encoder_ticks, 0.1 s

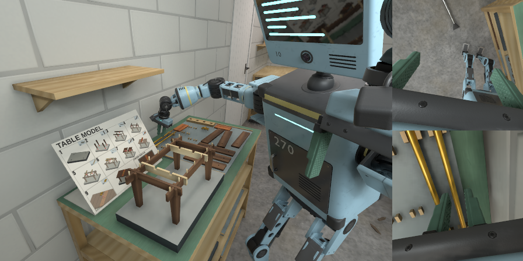R joints 96 86 -96 72 -93 62 -50, 398 -720 50, 14 -17 -97, 61 -76 22, 22. L joints 150 55 -95 98 120 -115 49, 400 318 440, 0 0 -100, 0 -100 0, 110. Torso joints 470. Base. Camera 662 416 621, -37 -83 -43, -92 40 1
3138,3022,952,2864,984,2753,1476,22,3759,2670,966,3160,3414,740,2606,110,470,0,0,2048

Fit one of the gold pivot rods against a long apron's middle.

3129,3019,950,2861,987,2740,1478,22,3759,2670,966,3160,3414,739,2606,110,470,0,0,2048
